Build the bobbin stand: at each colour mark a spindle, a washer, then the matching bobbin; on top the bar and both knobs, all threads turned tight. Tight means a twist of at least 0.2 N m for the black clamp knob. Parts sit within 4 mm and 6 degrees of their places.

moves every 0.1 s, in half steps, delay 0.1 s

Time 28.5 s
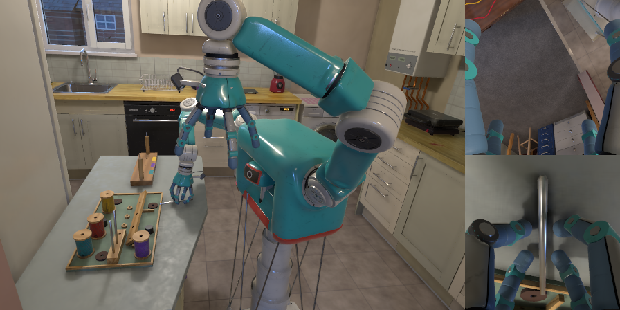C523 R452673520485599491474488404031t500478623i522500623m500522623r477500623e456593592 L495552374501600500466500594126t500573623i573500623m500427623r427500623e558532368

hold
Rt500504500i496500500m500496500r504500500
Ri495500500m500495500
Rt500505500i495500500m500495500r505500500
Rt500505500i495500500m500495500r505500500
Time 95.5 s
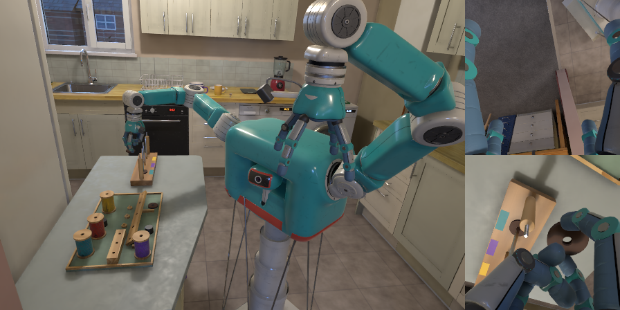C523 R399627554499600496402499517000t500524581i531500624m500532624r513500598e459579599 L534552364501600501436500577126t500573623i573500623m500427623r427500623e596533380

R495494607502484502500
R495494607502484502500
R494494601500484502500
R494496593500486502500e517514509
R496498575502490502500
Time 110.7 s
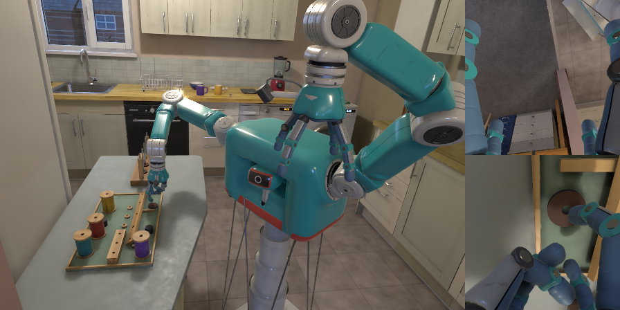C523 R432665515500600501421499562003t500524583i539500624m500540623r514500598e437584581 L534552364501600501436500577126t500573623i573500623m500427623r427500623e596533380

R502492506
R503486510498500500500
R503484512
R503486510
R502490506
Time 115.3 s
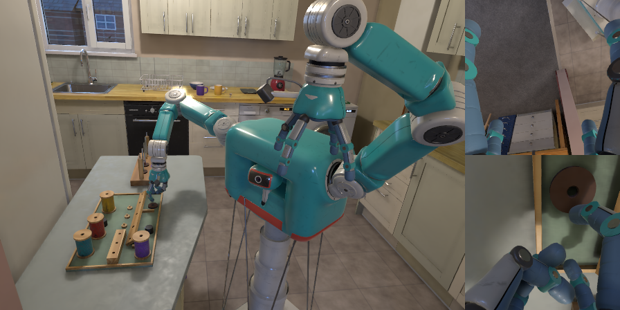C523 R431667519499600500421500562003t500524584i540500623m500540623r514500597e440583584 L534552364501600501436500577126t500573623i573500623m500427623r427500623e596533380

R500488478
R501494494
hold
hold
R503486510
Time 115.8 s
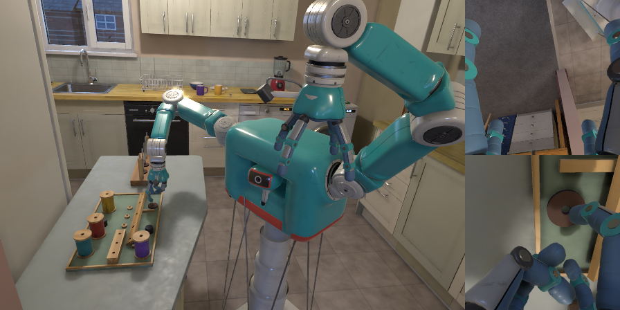C523 R432665515499600500421499562003t500524584i540500623m500540623r514500598e437583581 L534552364501600501436500577126t500573623i573500623m500427623r427500623e596533380

R506478518
R505482514
hold
hold
hold
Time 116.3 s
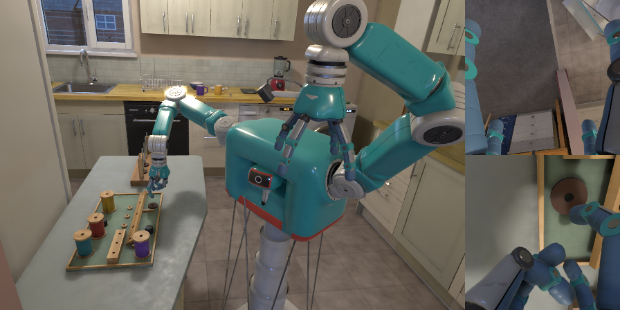C523 R432662517499600500421500562003t500524583i540500623m500540623r514500598e440581584 L534552364501600501436500577126t500573623i573500623m500427623r427500623e596533380

R502516500500498498500
R502532500
R500534500
R500528500
R502518504
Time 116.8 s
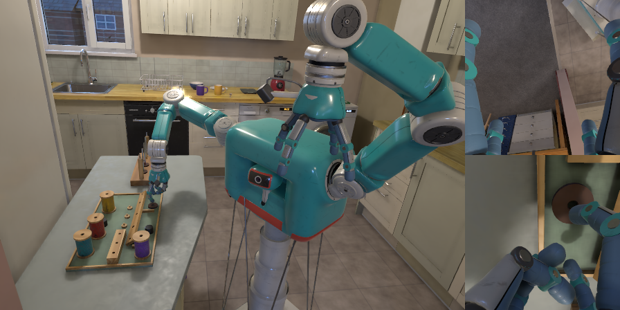C523 R432667517500600500421500561003t500524583i540500623m500540623r514500598e438583582 L534552364501600501436500577126t500573623i573500623m500427623r427500623e596533380

R501510508
R499504514
R497498516
R499492514
R499486508
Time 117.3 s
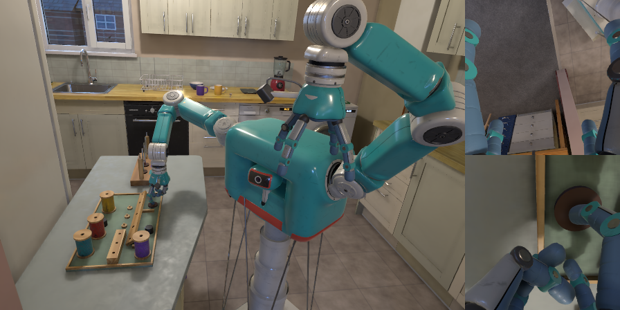C523 R432671519500600500421500561003t500524584i540500623m500540623r514500597e439584583 L534552364501600501436500577126t500573623i573500623m500427623r427500623e596533380

R499480492
R502476476
R501478468
R501482470
R500488482
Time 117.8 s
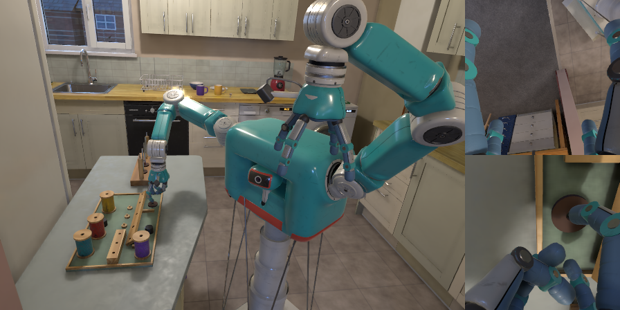C523 R432666516500600500421500561003t500524583i540500623m500540623r514500598e438583582 L534552364501600501436500577126t500573623i573500623m500427623r427500623e596533380

hold
hold
hold
R502510496
R501522494
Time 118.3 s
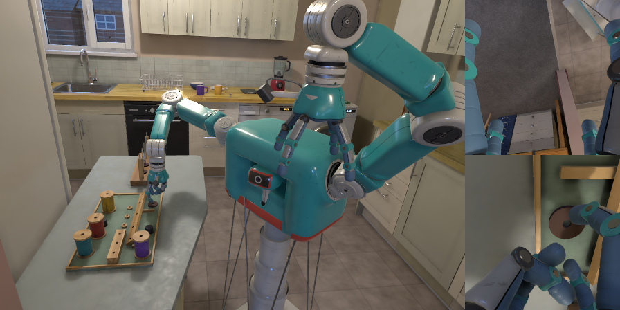C523 R432665513500600500421500561003t500524583i540500623m500540623r514500598e437584580 L534552364501600501436500577126t500573623i573500623m500427623r427500623e596533380

R502526496
R502522500
R502510500
hold
hold
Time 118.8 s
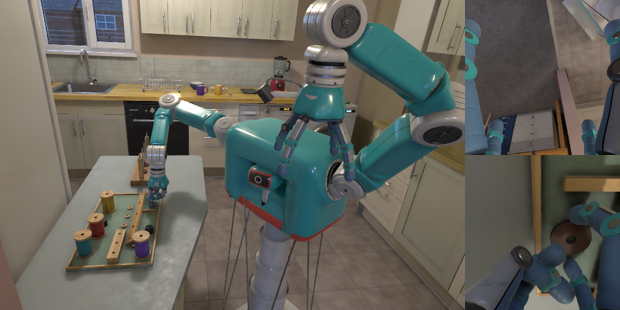C523 R432671512500600500421500561003t500524584i540500623m500540623r514500598e435587578 L534552364501600501436500577126t500573623i573500623m500427623r427500623e596533380

R502498502
hold
R500500502
R498502502
hold
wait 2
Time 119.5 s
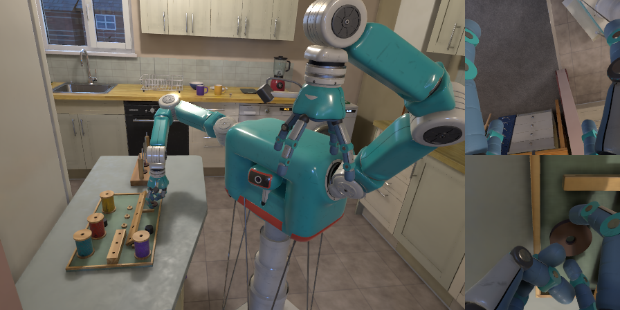C523 R432671512500600500421500561003t500524584i540500623m500540623r514500598e435587578 L534552364501600501436500577126t500573623i573500623m500427623r427500623e596533380

hold
Ri493500500m500494500
Ri494500500
Ri494500500
Ri494500500m500495501
Ri494500500m500495501
Ri494500500
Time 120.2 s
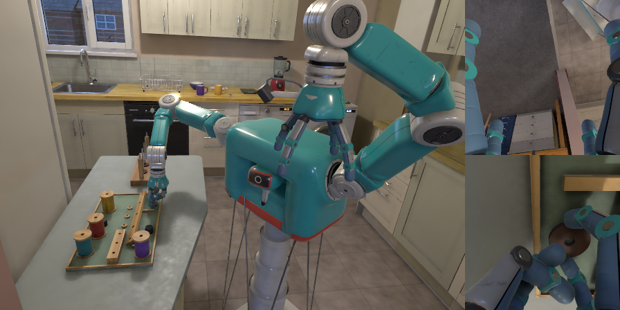C523 R432671512500600500421500561000t500524584i534500624m500535623r514500597e435587578 L534552364501600501436500577126t500573623i573500623m500427623r427500623e596533380

Ri494500499m500493499
Rm500494499
hold
Ri497500500
Rt500499501
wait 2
R500498502
R500494502
R502486502
R502478500
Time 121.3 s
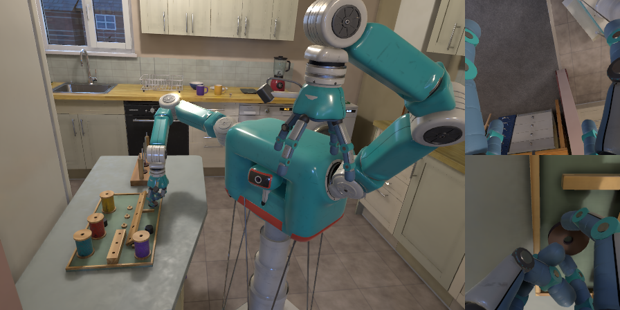C523 R432671513500600500421500561000t500524582i531500624m500532624r513500598e435587579 L534552364501600501436500577126t500573623i573500623m500427623r427500623e596533380

R500472500
R500472500
R500480500
hold
hold
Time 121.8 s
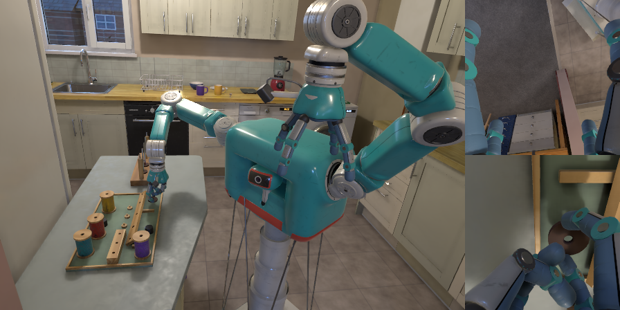C523 R432665512500600500421500561000t500524581i532500624m500532624r513500598e436584580 L534552364501600501436500577126t500573623i573500623m500427623r427500623e596533380

hold
R500476504
R499452508500502502500
R494430525
R490420543500500502500
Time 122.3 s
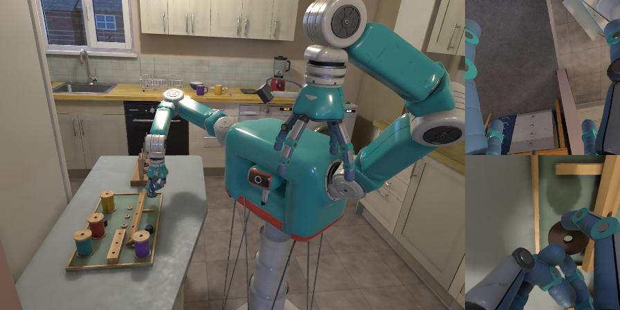C523 R431658514500600500421500562000t500524582i532500624m500532624r513500598e438582581 L534552364501600501436500577126t500573623i573500623m500427623r427500623e596533380

R483420562
R478428574
R475436584502500502500
R474446591
R472452595
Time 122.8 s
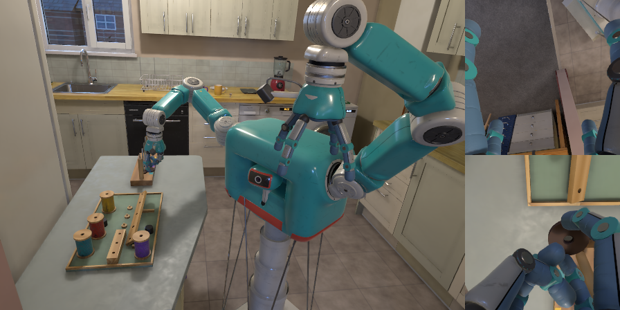C523 R425639533498600500421499562000t500524581i532500624m500532624r513500598e457570595 L534552364501600501436500577126t500573623i573500623m500427623r427500623e596533380

R470458597500500502500e567486528
R470462599
R470468599502500502500
R470472601
R468474601
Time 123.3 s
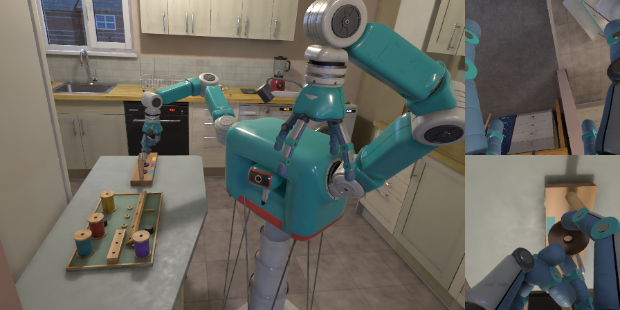C523 R416629559497600499421498562000t500524582i532500624m500532624r513500598e474565602 L534552364501600501436500577126t500573623i573500623m500427623r427500623e596532380

R468476601500500502500
R469478603e515506507
R471484603
R471488603502500502500
R468490601
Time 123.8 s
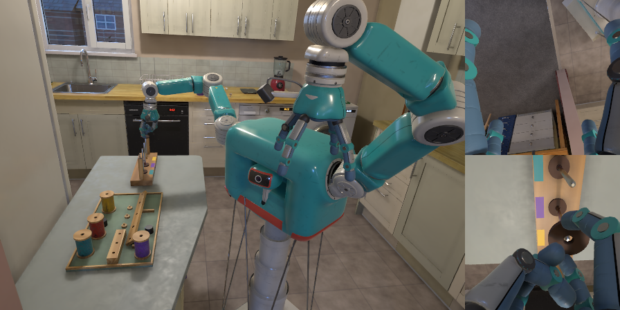C523 R407624588496600499422497562000t500524581i532500624m500532624r513500598e480565604 L534552364501600501436500577126t500573623i573500623m500427623r427500623e596532380

R468494601
R472500597500500502500
R475506586
R481512564
R489516539
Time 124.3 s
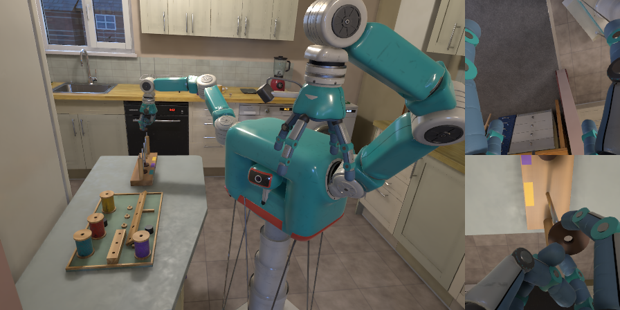C523 R398624613494600499422496562000t500524582i532500624m500532624r513500598e474567603 L534552364501600501436500577126t500573623i573500623m500427623r427500623e596532380

R495512516
R498502504
hold
hold
hold
hold
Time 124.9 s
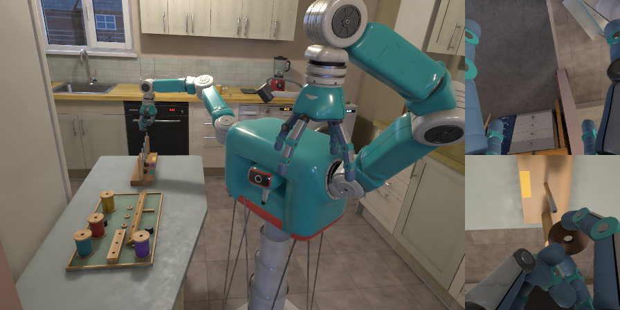C523 R397627616494600499422496562000t500524581i532500624m500532624r513500598e471568602 L534552364501600501436500577126t500573623i573500623m500427623r427500623e596532380

R509512491
R515526485
R513528487
R509524491t500499503
R505522494m500496499
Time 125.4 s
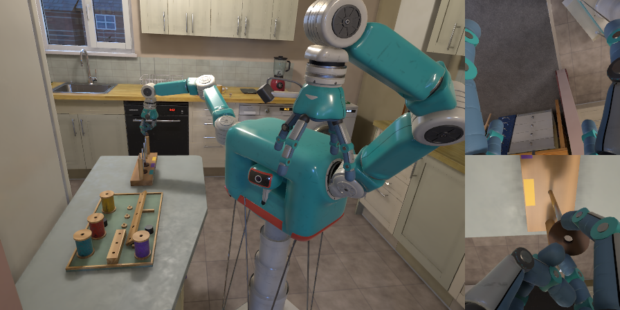C523 R399632614494600499422496562000t500524582i531500624m500531624r513500598e473568603 L534552364501600501436500577126t500573623i573500623m500427623r427500623e596532380

R502520498m500495499
R502518500500500504500
R502518500499500506500t500499501e511510507
R502524502497500514500e523510510
R504532502498498522500
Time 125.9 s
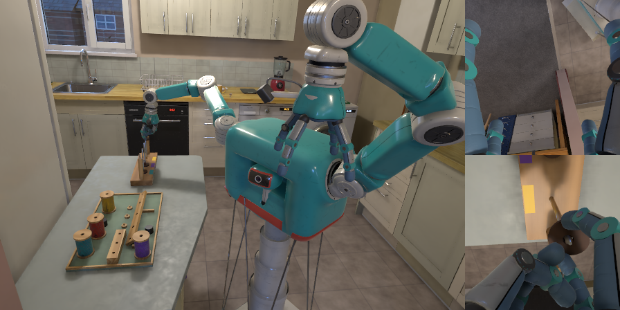C523 R399638613490600499422493562000t500524581i532500625m500530624r513500599e475569604 L534552364501600501436500577126t500573623i573500623m500427623r427500623e596532380

R506540501498498528500
R506550499497498532500
R506560499496500528500
R504568500498500520500
R500564498499500510500
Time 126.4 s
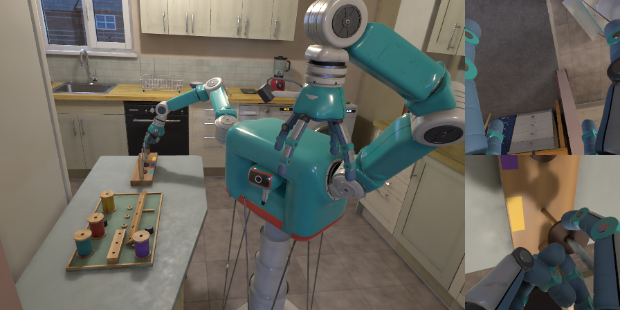C523 R400652613466594496426476562000t500524581i532500625m500530624r513500598e484571607 L535552364501600501436500577126t500573623i573500623m500427623r427500623e596532380

R500558498
R500544498
R502530498
R500514498t500499502
R500504500i498500500m500495499
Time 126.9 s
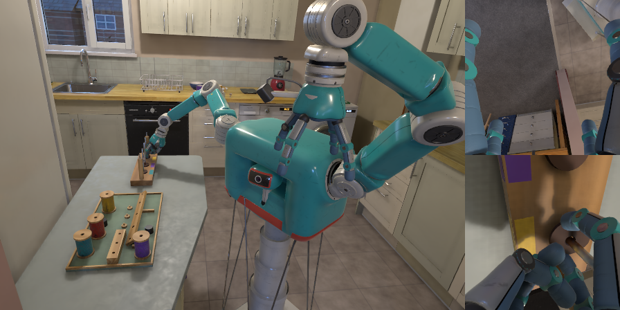C523 R400665613463593496426474562000t500524581i531500624m500531624r513500598e480575607 L534552364501600501436500577126t500573623i573500623m500427623r427500623e596532380

Ri499500500
hold
R500496498t500500503i506500500m500506500
hold
Rt500500503i506500500m500506500
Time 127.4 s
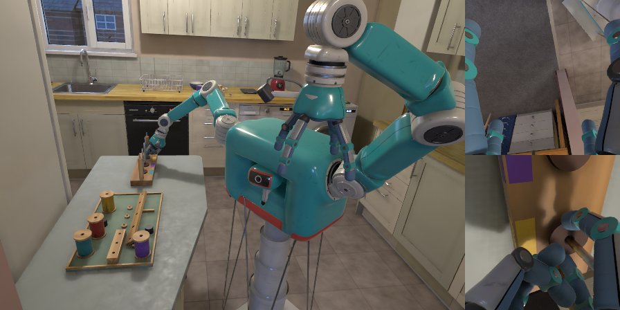C523 R400666613463593496426474562000t500524582i533500625m500533624r513500598e480575607 L534552364501600501436500577126t500573623i573500623m500427623r427500623e596532380

Rt500500503i505500500m500506500
Ri503500499m500505499
Rt500499501m500503499
Ri501500499
Rt500498501
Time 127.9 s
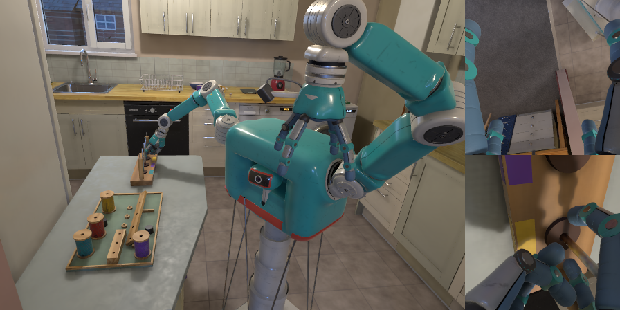C523 R400666612463593496426474562002t500524582i539500624m500540623r513500599e480575607 L534552364501600501436500577126t500573623i573500623m500427623r427500623e596532380

hold
Rt500499502
hold
Rt500500503
Rt500500503
R500496500t500491518i485500500m500485500r486500514
R500482500t500465536i493500500m500492500r459500525
R500464502t500440537i503500500m500503500r448500523
R500444500t500443524i511500500m500511500r457500512
